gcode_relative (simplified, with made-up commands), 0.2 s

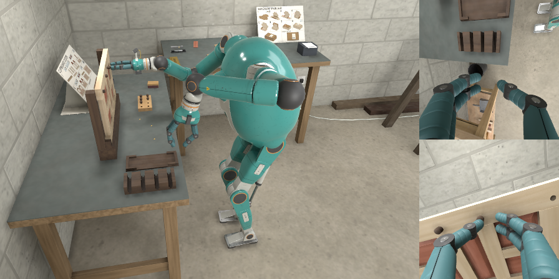R 647 -227 1075, 100 2 -1, 1 -97 -24, 20, tips 0 -18 145, 12 19 147, -12 19 147. L 395 398 1021, 28 0 -96, -96 3 -28, 27, tips 0 23 146, 12 -22 147, -12 -22 147. Base. Camera 481 1363 1703, -16 -80 -57, -98 19 1

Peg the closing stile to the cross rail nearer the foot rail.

T1 G91 G1 X6.9 Y0.4 Z-0.1 A0.0 B0.0 C0.0 S22.0
T2 G91 G1 X0.0 Y0.0 Z0.0 A0.0 B0.0 C0.0 S27.8
M100 (base) -0.3 0.0 0.0
